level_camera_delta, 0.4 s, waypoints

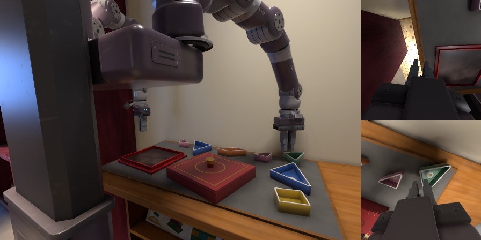R 422 230 686, 0 100 0, 100 0 -5, 16. L -212 182 943, 0 100 0, 62 0 -78, 16. Base. Camera 300, -1 15 99, 100 4 0

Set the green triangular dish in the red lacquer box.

R502534501501499500500 L500500500 B500500500
